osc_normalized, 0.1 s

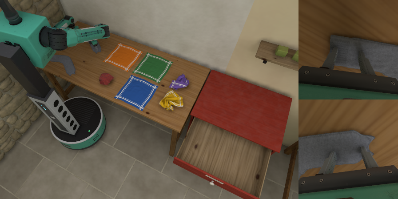R 575 -97 814, -1 0 -100, -65 -76 0, 60. L 660 173 819, 0 -1 -100, 23 -97 1, 50. Base. Camera -707 -1181 2385, 48 20 -85, 33 -94 -4

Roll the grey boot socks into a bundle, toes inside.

[0.000, 0.000, 0.000, 0.000, 0.000, 0.000, -0.09, 0.000, 0.000, 0.000, 0.000, 0.000, 0.000, 0.08, 0.000, 0.000, 0.000]
